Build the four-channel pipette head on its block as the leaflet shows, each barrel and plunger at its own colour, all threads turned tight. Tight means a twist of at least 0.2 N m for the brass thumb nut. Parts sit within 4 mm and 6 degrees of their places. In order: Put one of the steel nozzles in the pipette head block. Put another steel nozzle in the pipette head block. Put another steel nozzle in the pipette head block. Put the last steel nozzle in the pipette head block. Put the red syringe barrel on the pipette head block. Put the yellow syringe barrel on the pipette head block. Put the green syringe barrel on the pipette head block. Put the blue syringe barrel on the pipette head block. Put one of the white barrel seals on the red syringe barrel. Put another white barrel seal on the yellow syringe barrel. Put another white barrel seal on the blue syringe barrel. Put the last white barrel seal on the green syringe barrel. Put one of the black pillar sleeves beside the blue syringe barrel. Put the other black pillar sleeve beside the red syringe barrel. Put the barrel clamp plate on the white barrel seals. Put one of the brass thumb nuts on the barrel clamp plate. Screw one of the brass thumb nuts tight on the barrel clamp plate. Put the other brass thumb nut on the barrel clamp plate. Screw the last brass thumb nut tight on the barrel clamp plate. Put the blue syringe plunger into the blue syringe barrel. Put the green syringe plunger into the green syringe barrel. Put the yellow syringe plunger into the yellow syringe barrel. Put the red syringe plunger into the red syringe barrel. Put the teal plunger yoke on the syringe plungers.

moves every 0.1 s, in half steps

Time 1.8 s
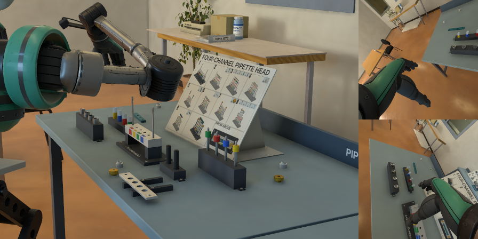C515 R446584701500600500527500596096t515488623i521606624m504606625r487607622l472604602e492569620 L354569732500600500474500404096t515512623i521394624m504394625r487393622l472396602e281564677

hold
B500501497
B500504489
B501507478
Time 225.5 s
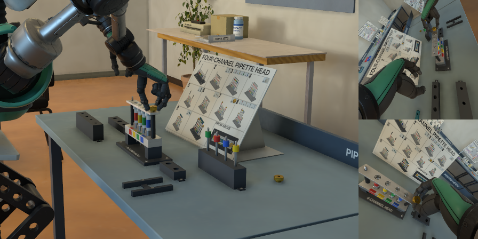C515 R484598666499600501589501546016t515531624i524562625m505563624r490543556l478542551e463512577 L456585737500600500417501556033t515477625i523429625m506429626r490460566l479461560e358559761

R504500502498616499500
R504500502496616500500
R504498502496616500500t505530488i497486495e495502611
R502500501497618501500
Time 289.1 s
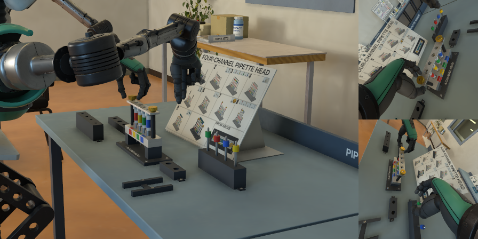C515 R504586638499600500507500600037t515520625i524573626m506572625r490540566l479539559e462545542 L466597704500600500401500516034t515478624i524429625m506429625r490460566l479460559e375508740

L500500500500426500500e522494486
L501500498500420500500e533514501
L504500497501410498500e553530506
L504500497501398498500e572544502
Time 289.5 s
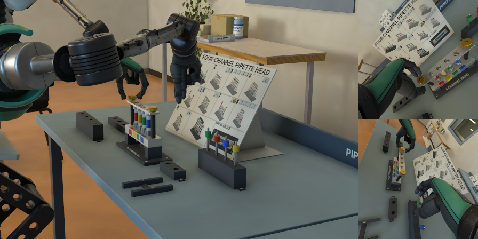C515 R504586638499600500507501600037t515520625i524573626m506572625r490540566l479539559e462545542 L466597704500600500408500460034t515478624i524429625m506429625r490460566l479460559e382510739

L504498497499388497500e585532477
L501500498498386499500
L499500497500386500500e582500433
L499500497499386502500
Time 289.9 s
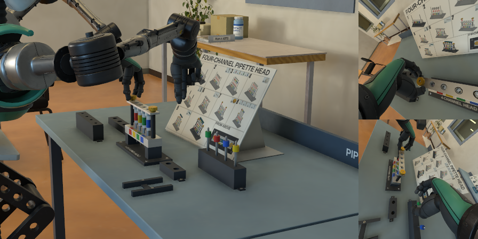C515 R504586638499600500507501600037t515520625i524573626m506572625r490540566l479539559e462545542 L467597704501600500465500406034t515478624i524429625m506429625r490460566l479460559e398514731

L499500497499386502500e567516439
L501502498499388502500
L501500498500404500500
L500500500500424500500
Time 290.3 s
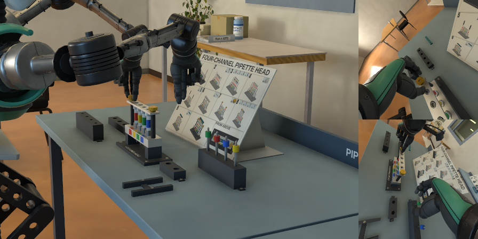C515 R504586638499600500507501600037t515520625i524573626m506572625r490540566l479539559e462545542 L467597703501600500541500409034t515478624i524429625m506429625r490460566l479460559e411518721

L500500500500454500500
hold
hold
L500500500498500499500
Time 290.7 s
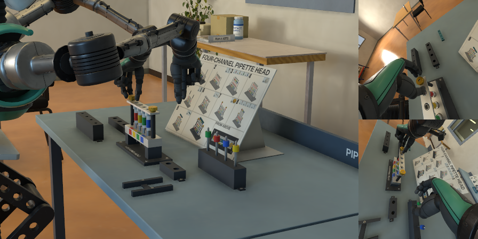C515 R504586638499600500507500600037t515520625i524573626m506572625r490540566l479539559e462545542 L467597703500600500559500419034t515478624i524429625m506429625r490460566l479460559e413521720

hold
Lt500496500i500504500m500504500
Lt500490500i500509500m500510500
L499498502t500494499i500503499m500503499
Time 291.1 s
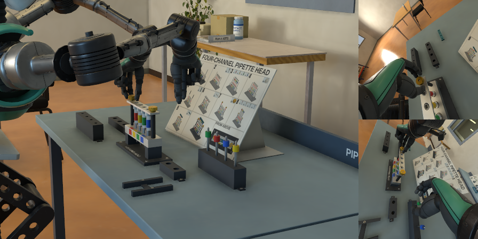C515 R504586638499600500507500600037t515520625i524573626m506572625r490540566l479539559e462545542 L467597703501600500559499419026t515474624i524433625m506433626r490460566l479460559e413521720

L499498502500502500500t499500500i500501500m500501500
L499500502500510500500t500501500i500504500m500501500e495490497
L498500499500530500500t501486497i499506499m500507498r500500499l500500499
L498498499500554500500t503471490i498513496m499514495r500500497l500500498
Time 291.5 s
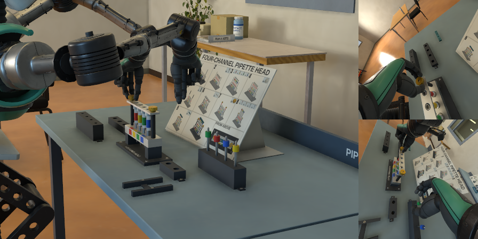C515 R504586638499600500507500600037t515520625i524573626m506572625r490540566l479539559e462545542 L467597704501600500551499414020t515472624i523437625m506436625r490460565l478460559e412519720

L498498499500582500500t505461482i498517493m499519491l501500497
L497498501500602500500t503463482i498517493r500500497e454474535
L496498503500610500500t503463482i497518493m500518491r500500497l501499498
L498498504500612500500r500500497l500500498e432484558
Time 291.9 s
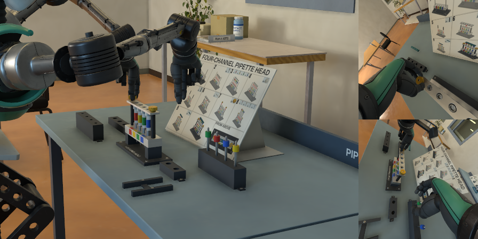C515 R504586638499600500507500600037t515520625i524573626m506572625r490540566l479539559e462545542 L467597703500600499496499400016t517469624i524438625m506438625r490460562l479460556e403515728

L498498504500614500500t501465484i497517494m499517492r500500497l500500498
L498498504500614500500t500468486i498515494m499515493r500500497l500500498e420512572
L498498504500614500500t499471488i498514495m500513494l500499498
L497498501500612500500t498474490i499512496m501511495r500499498l500499498e417550580
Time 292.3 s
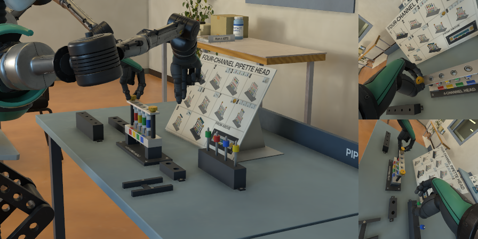C515 R504585638499600500507500600037t515520625i524573626m506572625r490540566l479539559e462545542 L467597703499600500418499443016t517469624i523438625m505438625r490460558l479460553e387517742

L498498504500606500500t498476491i499511496m500511496l500499498
L498498504498600499500t498478492m500511496
L498498504498592499500t498479493i498510497r499499499l500499499
L501498503498588499500m500512495e474554532
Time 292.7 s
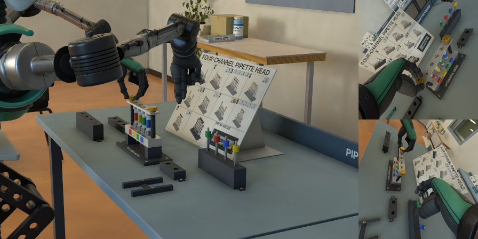C515 R504586638499600500507500600037t515520625i524573626m506572625r490540566l479539559e462546542 L466597703499600501401499512017t516469624i524437625m506436625r490459557l478459551e374527753

L501498503498586499500t499478492i498511496m499513494r499498499e492574530
L501498503498586499500e507592528
L501498503498588499500e524586514
L501498503497596501500t501476491
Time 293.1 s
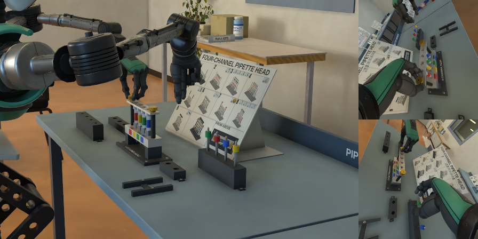C515 R504586638499600500507501600037t515520625i524573626m506572625r490540566l479539559e462545542 L466597704500600501426499567017t515469624i524438625m506437625r490457556l478458551e375543758

L501498503499606502500t501474490i497512496m500514494
L502498501499612502500t501473489
L502498501499614502500e590520461
L502498501499614502500
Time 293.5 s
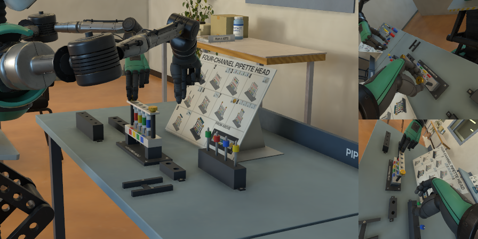C515 R504585638499600500507500600037t515520625i524573626m506572625r490540566l479539559e462545542 L466597704501600502495499600017t515469624i523437625m506437625r490457556l478458551e390550753

L502498501499614502500i498513495e593498441
L503498499499614502500e588488434
L503498499501614503500t500475490
L501498498502614501500e568488433
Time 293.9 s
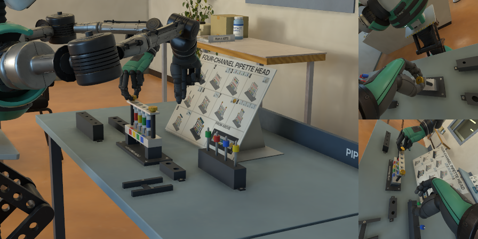C515 R504586638499600499507501600037t515520625i524573626m506572625r490540566l479539559e462545542 L467597704502600500570499572017t515469624i523438625m506436625r490457556l478458551e407550741

L501498498502614501500e554462435
L501496498503598504500e534448443
L500496500503576504500e522450455
L500496500502546501500
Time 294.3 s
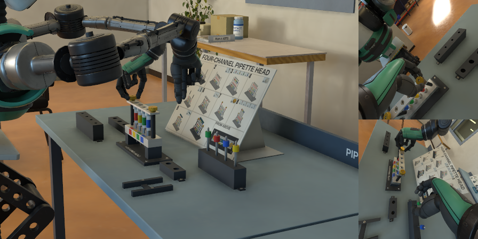C515 R504585638499600500507500600037t515520625i524573626m506572625r490540566l479539559e462545542 L467597704501600500599499510017t515469624i523438625m506437625r490457556l478458551e415541730

hold
L498496499500504500500
hold
Lt501476491i499511496m500513494
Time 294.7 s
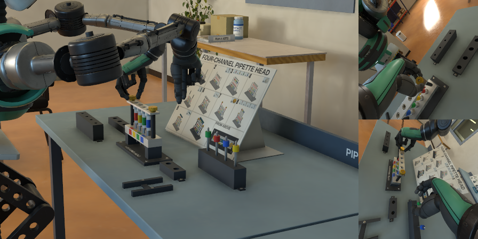C515 R504586638499600499507501600037t515520625i524573626m506572625r490540566l479539559e462545542 L467597704501600500600499502017t515469624i523438624m506437625r490457556l478458551e416540729

Lt500489497i499505499m500506498
Lt500501500i499500500m499500500
L500498500500498500500i499499500m500499500
Lt500501500i500498500m500498500
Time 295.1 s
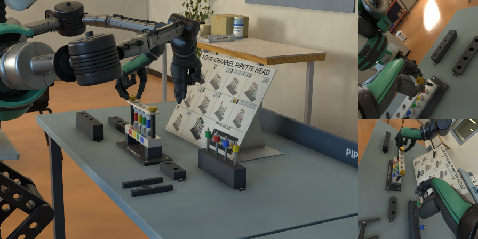C515 R504586638499600500507500600037t515520625i524573626m506572625r490540566l479539559e462545542 L467597704501600500600499502021t515472624i523437625m505435626r490457556l478458551e416540729

L501498498500482500500t500501500i500498500m500498500
L498498499500460500500t500503500i500496500m500496500e492500512
L497500501500430500500t500506500i500492500m500494500r500500503l501502502
L497500501500406500500m501496500r500501504l501503504e469502541
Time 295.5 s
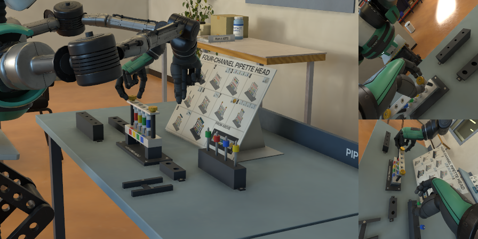C515 R504586638499600500507500600037t515520625i524573626m506572625r490540566l479539559e462545542 L467597704501600500595499530029t515475624i523432625m506431626r490457557l478459551e414541732

L499500502498392499500i500497500r500502507l500501504
L499500502498386499500r500501504l500501503e438496563
L497500501498386499500r500499503
L498498499498386499500r500500502l500500502e413488564
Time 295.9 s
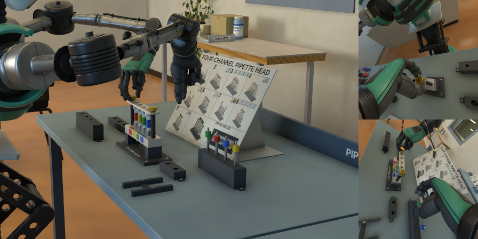C515 R504586638499600500507500600037t515520625i524573626m506572625r490540566l479539559e462545542 L467597704500600501546499589034t515478624i523428625m507429626r490459563l478461556e402540744

L498498499499386497500r500500502l501500502
L498498499499386497500e407476546
L497498501499388497500r500500501l501500502
L497500501498388499500r500501501e418454518
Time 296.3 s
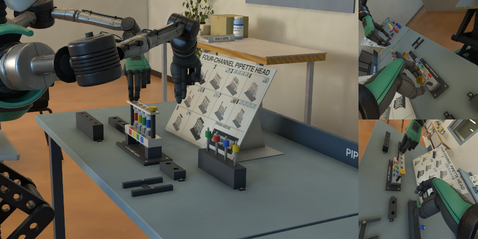C515 R504585638499600500507500600037t515520625i524573626m506572625r490540566l479539559e462546542 L467597704500600502466498594034t515478624i523428625m507429626r490459565l479461558e384536753

L498500499498396499500
L499498497499408497500r500501501l500500501
L499500497499418497500e475414464
L498498499501426498500
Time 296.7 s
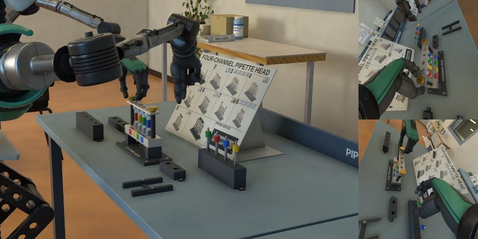C515 R504586638499600500507501600037t515520625i524573626m506572625r490540566l479539559e462545542 L467597704500600500414500552034t515478624i523428625m507429626r490460566l479461559e374522750

L499498502500434500500e503404430
L497500501500436500500e508434442
L500500500500436500500e513460460
L500498500500428500500e519486480
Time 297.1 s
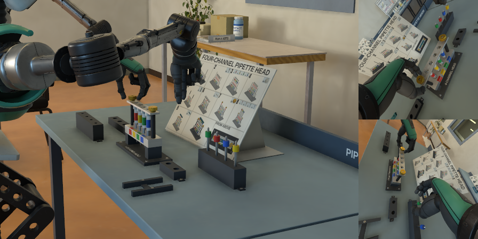C515 R504586638499600500507500600037t515520625i524573626m506572625r490540566l479539559e462545542 L466597704500600500400500508034t515478624i523428625m507429626r490460566l479461560e376507739

L501498498500422500500e529508496
L501500498501414498500e545526504
L505500498501400498500e567540504
L503500499501390498500e582536487
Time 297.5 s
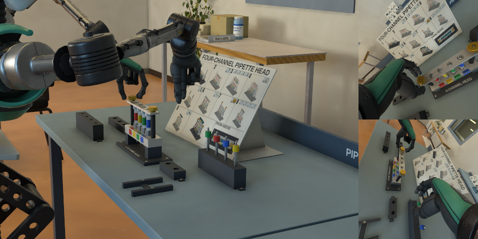C515 R504585638499600500507500600037t515520625i524573626m506572625r490540566l479539559e462545542 L467597704500600500415500448034t515478624i523428625m507429626r490460566l479461560e385511739

L501500498500386500500
L501500498500386500500
L499500497500386500500e574506434
L499500497498386499500
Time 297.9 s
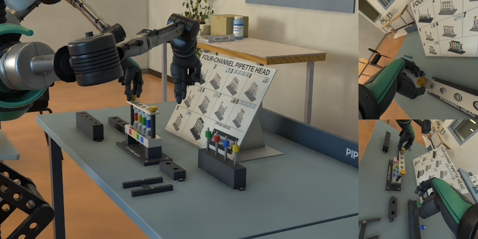C515 R504586638499600500507501600037t515520625i524573626m506572625r490540566l479539559e462545542 L467597704501600500479500402034t515478624i523428625m507429626r490460566l479461560e401514729

L501500498498386499500e558522448
L500500500497398501500
L500500500499418502500
L500500500499446502500
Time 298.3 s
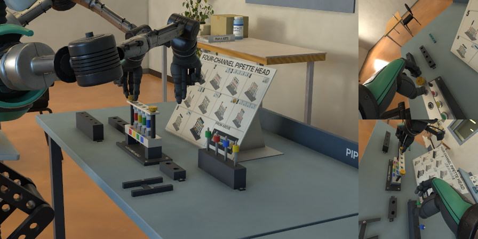C515 R504586638499600500507500600037t515520625i524573626m506572625r490540566l479539559e462546542 L467597704501600500549499413034t515478624i523428625m507429626r490460566l479461560e411519721

L500500500500474500500
hold
L498500499
hold
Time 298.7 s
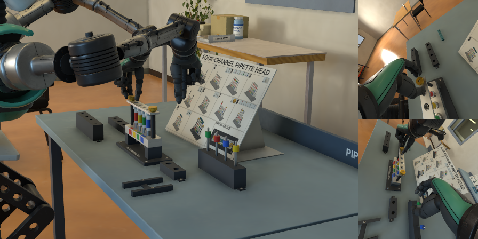C515 R504586638499600500507500600037t515520625i524573626m506572625r490540566l479539559e462546542 L467597704501600500559499419034t515478624i523428625m507429626r490460566l479461560e413521720

Lt500495500i500504501m500506500
L500500500500502500500t500490500i500509501
Lt500495500i500507500m500506500
L500500500500502500500t500495500i500507500m500505500
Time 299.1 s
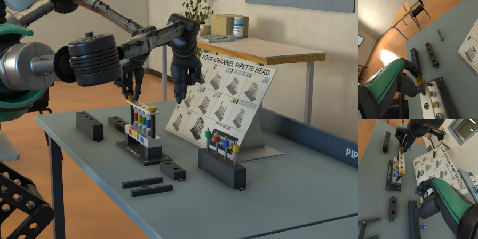C515 R504586638499600500507500600037t515520625i524573626m506572625r490540566l479539559e462546542 L467597703501600500558499419022t515472625i523435626m507435626r490460566l479461560e413521720

L500500500500512500500t501492498i500505498m500504498r500500499l500500499
L498500499500534500500t502481494i499509497m499509496r500500497l500500497e488484503
L497500501500560500500t503473489i498512495m499513494l501500497
L499498502500588500500i498512495r500500497
